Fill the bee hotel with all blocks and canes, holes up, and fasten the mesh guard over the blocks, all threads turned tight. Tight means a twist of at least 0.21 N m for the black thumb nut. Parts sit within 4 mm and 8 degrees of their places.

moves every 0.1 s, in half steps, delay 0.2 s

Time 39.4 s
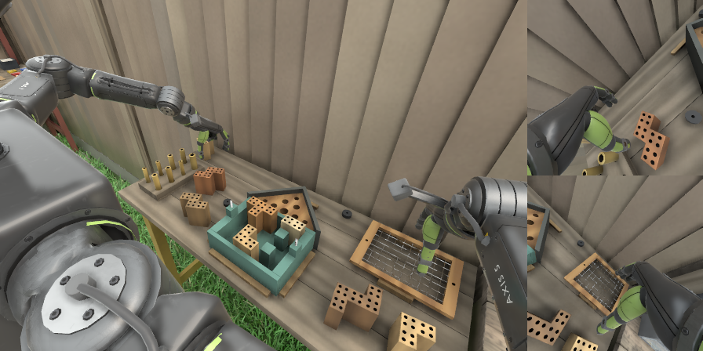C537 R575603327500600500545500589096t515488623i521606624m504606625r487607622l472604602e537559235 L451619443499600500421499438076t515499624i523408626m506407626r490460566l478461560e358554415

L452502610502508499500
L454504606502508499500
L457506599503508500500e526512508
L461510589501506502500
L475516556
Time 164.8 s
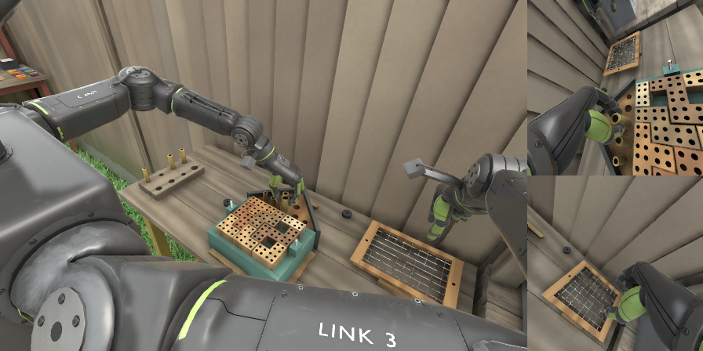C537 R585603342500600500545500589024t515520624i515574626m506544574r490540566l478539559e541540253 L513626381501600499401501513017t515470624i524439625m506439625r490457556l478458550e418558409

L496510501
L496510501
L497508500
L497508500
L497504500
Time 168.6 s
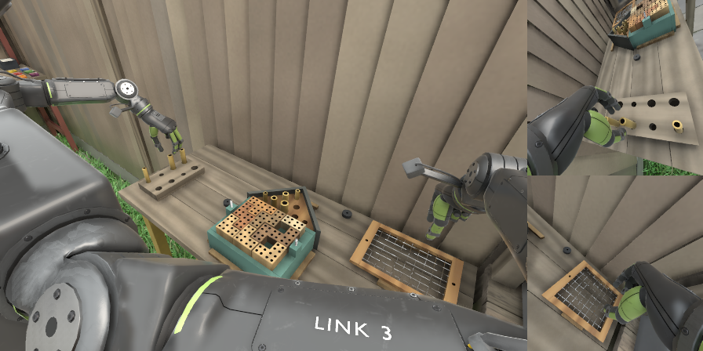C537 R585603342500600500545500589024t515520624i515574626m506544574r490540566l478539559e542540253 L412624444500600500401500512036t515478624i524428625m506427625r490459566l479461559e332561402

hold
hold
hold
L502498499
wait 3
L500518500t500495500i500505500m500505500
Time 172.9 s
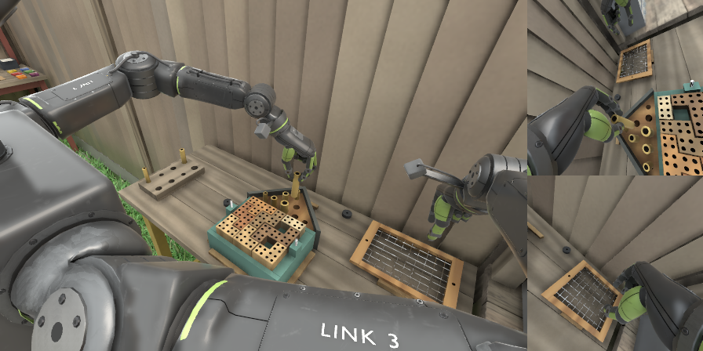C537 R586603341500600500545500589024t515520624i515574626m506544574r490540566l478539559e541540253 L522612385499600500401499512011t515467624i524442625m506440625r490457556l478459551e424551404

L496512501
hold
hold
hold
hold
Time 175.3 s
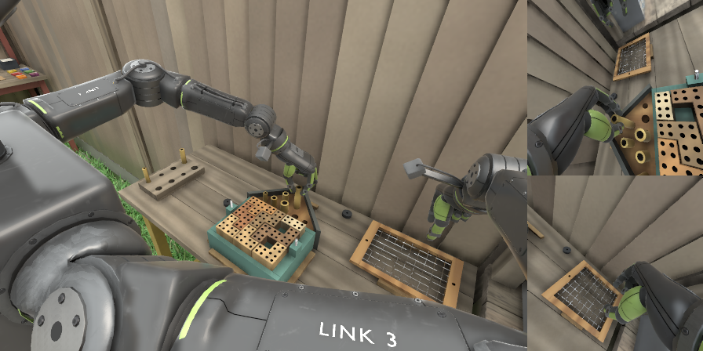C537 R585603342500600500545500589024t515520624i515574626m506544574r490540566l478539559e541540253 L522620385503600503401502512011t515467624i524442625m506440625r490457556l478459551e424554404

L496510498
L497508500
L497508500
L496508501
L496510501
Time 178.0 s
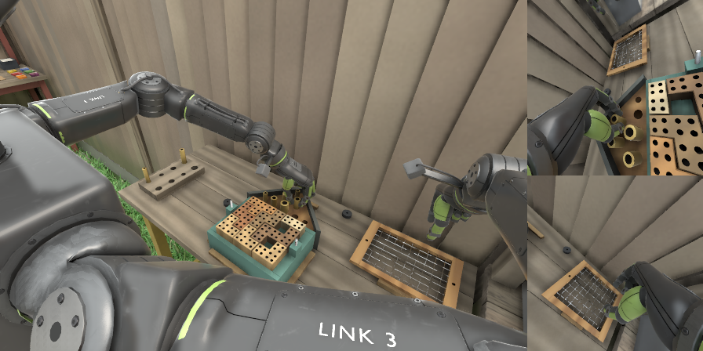C537 R585603342500600500545500589024t515520624i515574626m506544574r490540566l478539559e541540253 L522630385503600503401503512013t515468624i524442626m506440625r490457556l478458551e425560404

L494464502t500511500i500486500m500488500r500502503l501502503
L475448514500498500500t500508500i500489500m500492500r500503504l501503504
L451438529500496500500r500502506l500501504
L425450546498496501500i500499500r500501504l500500502e429466535
L407474559498494501500l500500502e416478538
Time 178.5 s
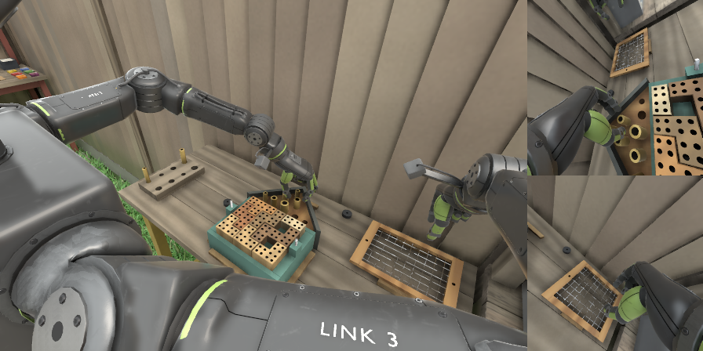C537 R586603341500600500545500589024t515520624i515574626m506544574r490540566l478539559e541540253 L518620388503600503401502511036t515479624i524428626m506428625r490460560l478460555e419554408

L399492565498494501500r500500502e405492536
L399498565498494501500r500500502l500500502e404496529
L401502564498492501500r500500502l501500502
L399502562498492501500r500500502
L399502562500492503500
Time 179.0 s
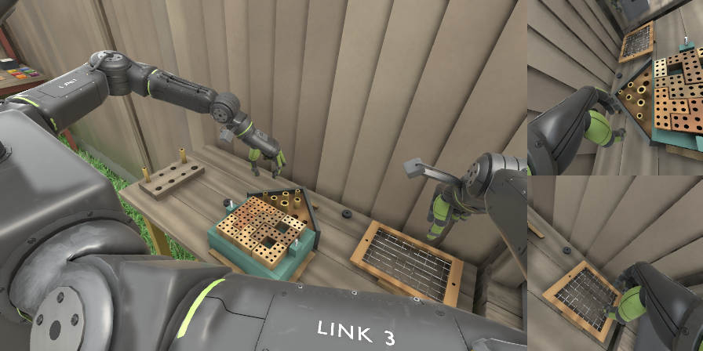C537 R585603342500600500545500589024t515520624i515574626m506544574r490540566l478539559e541540253 L491617406502600502400502505036t515479624i524428626m506428625r490460564l478460558e392551417

L399502565500492503500l500501501e408502501
L401502564498492501500
L401502564498492501500
L401502564498492501500
L399502565498492501500e424512482
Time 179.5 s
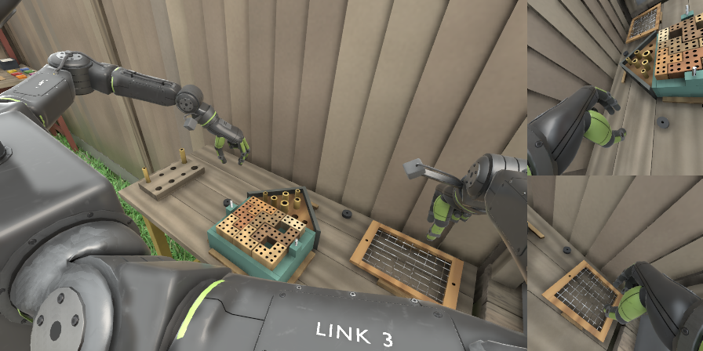C537 R585603342500600500545500589024t515520624i515574626m506544574r490540566l478539559e541541253 L467618422501600501400501497036t515479624i524428626m506428625r490460566l478461559e365553417

L399502565498492501500e429508478
L401500564501492502500
L401502564501494502500
L402502563498494501500
L407506559498494501500
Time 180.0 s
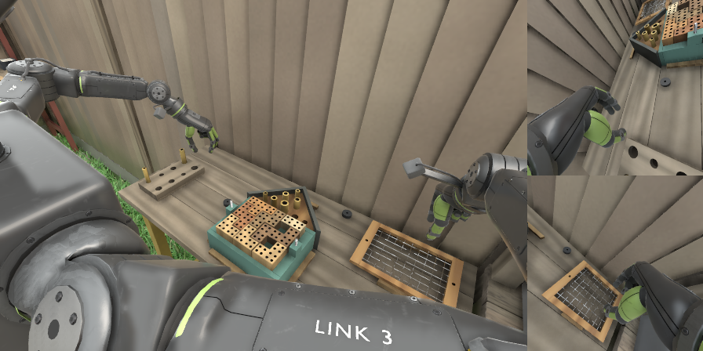C537 R585603342500600500545500589024t515520624i515574626m506544574r490540566l478539559e542540253 L437619442500600501401500490036t515479624i524428626m506428625r490460566l478461559e345557410

L418510554
L448516534500498500500
L480518513
L494512502
L499502498501500502500
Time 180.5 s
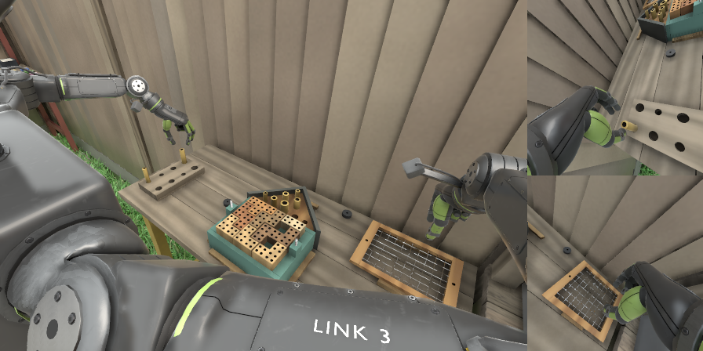C537 R585603342500600500545500589024t515520624i515574626m506544574r490540566l478539559e542540253 L420622454500600499401500486036t515479624i524428626m506428625r490460566l478461559e338560406

hold
hold
hold
hold
L503498498
hold
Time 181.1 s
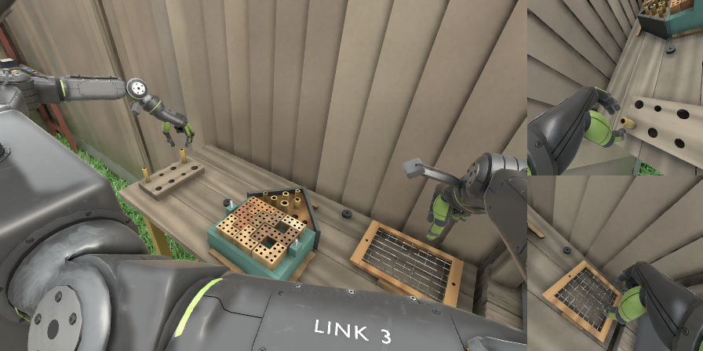C537 R585603342500600500545500589024t515520624i515574626m506544574r490540566l478539559e542540253 L420623454500600500401500486036t515479624i524428626m506428625r490460566l478461559e338560407

hold
hold
L499518498t500495500i500506500m500505500e504500505
L499536498e508502507
L499538498t500495500i500506500
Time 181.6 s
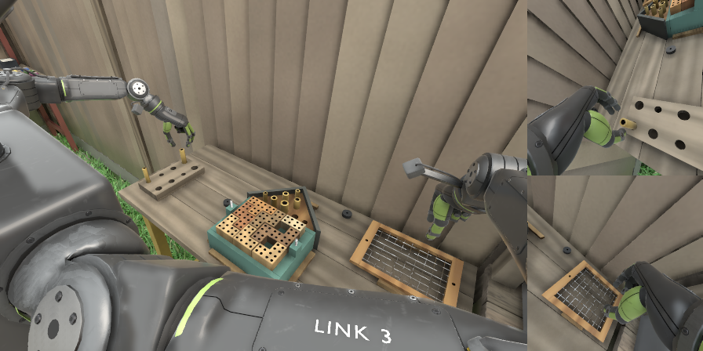C537 R585603342500600500545500589024t515520624i515574626m506544574r490540566l478539559e542540253 L420625454500600500401500486034t515478624i524429626m506429625r490460566l478461559e339560407

L497528500t500496500i500506500m500505500
L497514500t500496500i500506500
Lt500496500i500506500m500505500
Lt500496500i500506500m500505500
Lt500496500i500506500m500505500
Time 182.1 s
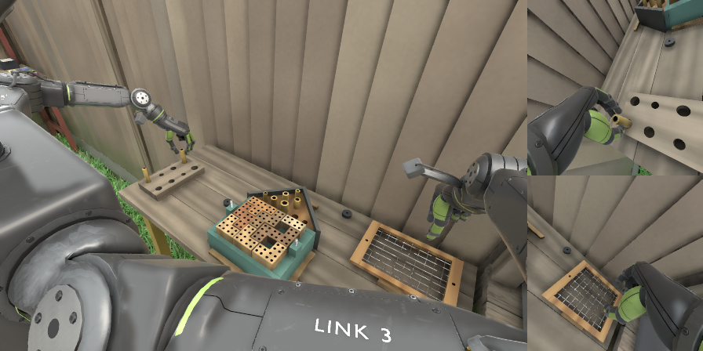C537 R585603342500600500545500589024t515520624i515574626m506544574r490540566l478539559e542540253 L420632454500600500401500486018t515471624i524439626m506437625r490460566l478461559e340562408

Lt500496500i500507500m500505500
L499496498t500498499i500502499m500500499
L499488498t500494498i499503498m500502499r500500499
L500474497t501489497i499504498m500503498r500500497l501499498
L504450495t501488497i499505498m500505498
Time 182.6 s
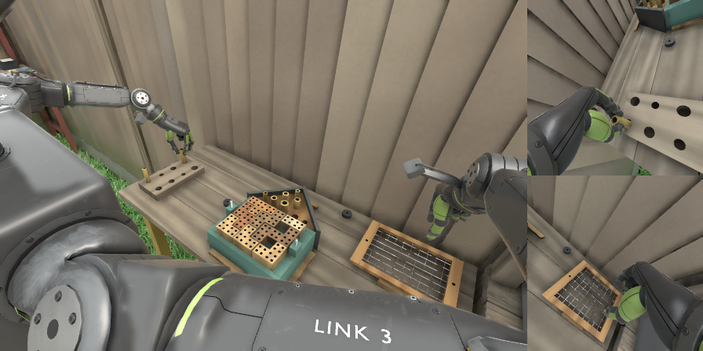C537 R585603342500600500545500589024t515520624i515574626m506544574r490540566l478539559e542540253 L420631454500600500401500486013t515470625i524444626m506440625r490460566l478461559e340562407

L512432489r500500497l501499497
L541432467t501489497i498507498m500506498r500500497
L571444442l500500498e520474510
L589462429r500500497l500500498
L596474424
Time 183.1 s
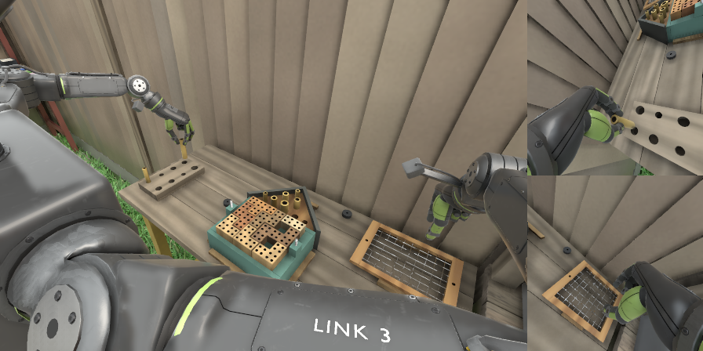C537 R585603342500600500545500589024t515520624i515574626m506544574r490540566l478539559e542540253 L427617449500600500401500486011t515468624i524444626m506440625r490460561l479460556e341557408

L597482423t502489497r500499497l500499498
L597484423e566476525
L597484423r500499498l500499498e578470524
L596486424e586472521
L596486424
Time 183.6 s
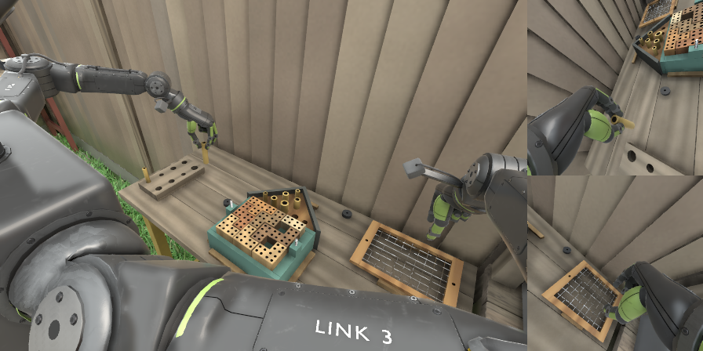C537 R585603342500600500545500589024t515520624i515574626m506544574r490540566l478539559e542540253 L456611426499600500401499486011t515468624i524444626m506441625r490459558l478459553e357550414

L594486422r499499499l500499498
L594486422
L594486425e608480497
L594486425r500498499e609478489
L596484424e608486482
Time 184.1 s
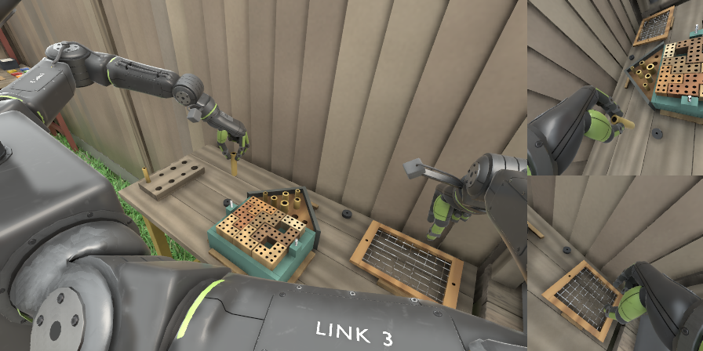C537 R585603342500600500545500589024t515520624i515574626m506544574r490540566l478539559e541540253 L483608405499600500401499486011t515468624i524444626m506441625r490458556l478458551e385545417

L596486424e610492473
L594488425e608494464
L592494426e605500457
L586506428e601512452
L565532444e576522461
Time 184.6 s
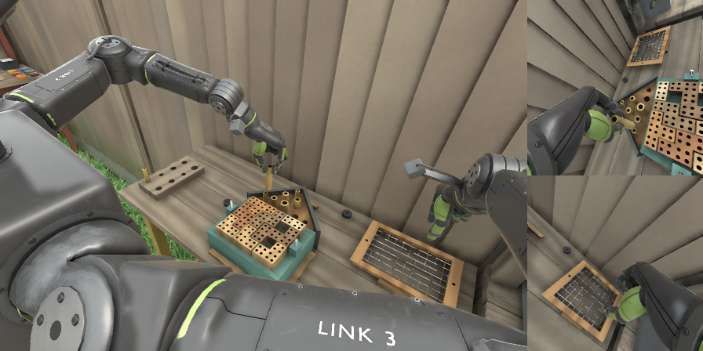C537 R585603342500600500545500589024t515520624i515574626m506544574r490540566l478539559e542540253 L507605386499600500401499486011t515468624i524444626m506441625r490457556l478458550e414542408

L539552466
L516546488
L500528500
L496512501
hold
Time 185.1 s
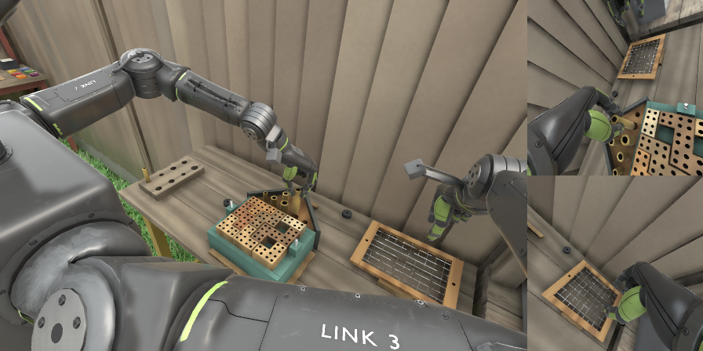C537 R586603342500600500545500589024t515520624i515574626m506544574r490540566l478539559e541540253 L521615376499600500401499486011t515468624i524444626m506441625r490457556l478458550e427548402

L496498498
hold
hold
hold
hold
